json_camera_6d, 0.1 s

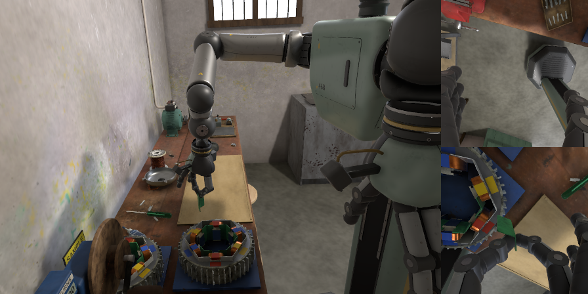R -65 144 917, -6 88 48, -70 -38 60, 0, tips 0 -7 143, 23 78 145, 0 6 145, -23 78 145. L 197 123 338, 4 92 38, -16 -37 92, 126, tips 0 76 145, 23 -74 147, 0 -74 147, -23 -74 147. Base. Camera 649, -4 -92 -38
{"right": {"position": [-0.065, 0.144, 0.917], "rotation": [-0.711, 0.298, -0.637, -0.701, -0.379, 0.604], "gripper": 0.000, "thumb": [0.000, -0.007, 0.143], "index": [0.023, 0.078, 0.145], "middle": [0.000, 0.006, 0.145], "ring": [-0.023, 0.078, 0.145]}, "left": {"position": [0.197, 0.123, 0.338], "rotation": [-0.986, 0.102, -0.132, -0.160, -0.369, 0.915], "gripper": 0.126, "thumb": [0.000, 0.076, 0.145], "index": [0.023, -0.074, 0.147], "middle": [0.000, -0.074, 0.147], "ring": [-0.023, -0.074, 0.147]}, "base": [0.000, 0.000, 0.000]}

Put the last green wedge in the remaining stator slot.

{"right": {"position": [-0.070, 0.164, 0.871], "rotation": [-0.610, 0.325, -0.723, -0.789, -0.337, 0.514], "gripper": 0.000, "thumb": [0.000, 0.022, 0.124], "index": [0.023, 0.078, 0.145], "middle": [0.000, -0.037, 0.109], "ring": [-0.023, 0.078, 0.145]}, "left": {"position": [0.197, 0.122, 0.338], "rotation": [-0.986, 0.101, -0.132, -0.161, -0.369, 0.916], "gripper": 0.126, "thumb": [0.000, 0.076, 0.145], "index": [0.023, -0.074, 0.147], "middle": [0.000, -0.074, 0.147], "ring": [-0.023, -0.074, 0.147]}, "base": [0.000, 0.000, 0.000]}
